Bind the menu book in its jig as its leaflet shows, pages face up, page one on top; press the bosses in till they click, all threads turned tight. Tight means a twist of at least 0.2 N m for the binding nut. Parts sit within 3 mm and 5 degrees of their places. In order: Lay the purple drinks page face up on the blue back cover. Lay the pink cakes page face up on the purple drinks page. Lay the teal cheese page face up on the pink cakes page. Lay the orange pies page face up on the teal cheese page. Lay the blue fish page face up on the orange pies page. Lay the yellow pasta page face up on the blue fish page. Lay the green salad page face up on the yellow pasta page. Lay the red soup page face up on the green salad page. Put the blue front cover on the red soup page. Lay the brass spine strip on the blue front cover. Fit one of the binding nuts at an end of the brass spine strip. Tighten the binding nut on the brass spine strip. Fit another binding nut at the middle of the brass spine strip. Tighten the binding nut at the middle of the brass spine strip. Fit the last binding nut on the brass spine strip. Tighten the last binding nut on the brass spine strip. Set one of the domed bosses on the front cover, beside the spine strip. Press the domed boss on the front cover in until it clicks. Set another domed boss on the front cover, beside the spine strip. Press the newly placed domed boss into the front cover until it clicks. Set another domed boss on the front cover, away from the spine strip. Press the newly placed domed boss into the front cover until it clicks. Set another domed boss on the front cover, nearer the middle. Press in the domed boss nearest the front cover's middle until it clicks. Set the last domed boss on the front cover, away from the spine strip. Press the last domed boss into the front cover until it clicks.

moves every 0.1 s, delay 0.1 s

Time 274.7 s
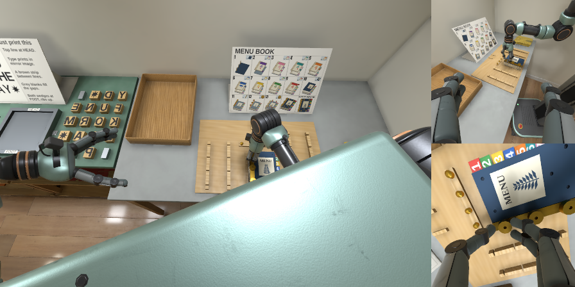C563 R537683332500600500488500401024t500479646i512520646m488520646e569625259 L434614300581550532537500407126t500575645i512426647m488426647e394610207

R500503499500458500500
R500501499500482500500
hold
hold
Rt500502500i500499500m500499500
Rt500505500i500496500m500496500
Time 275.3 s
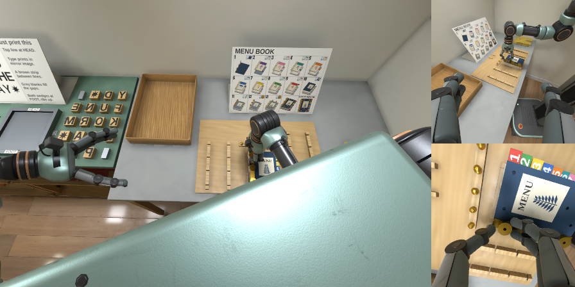C563 R536684332500600500526500403024t500479646i512520646m488520646e568625259 L434614300581550532537500407126t500575645i512426647m488426647e394610207

R501500499500501500500t500505500
Rt500505500i500495500m500496500
R501499500500501500500t500501500i500499500m500501500
R501499500500503500500t500511495i500492497m500493497
R501500500500512500500t500522489i500484493m500484494
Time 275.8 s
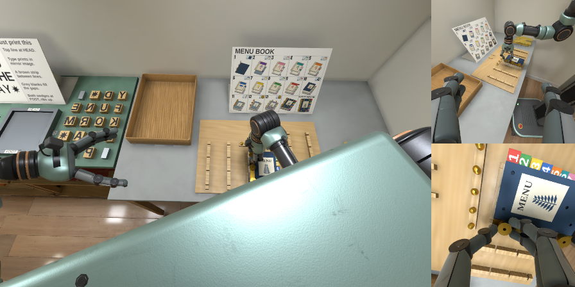C563 R537684332500600500523500403017t500483646i512518647m488517646e568625259 L434614300581550532537500407126t500575645i512426647m488426647e394610207

R501499499500523500500t500528484i500478490m500478490
R502499499500539500500t500526486m500479491
R502499499501551500500t500526486m500479491
R502498498501556500500
R502498498500557500500
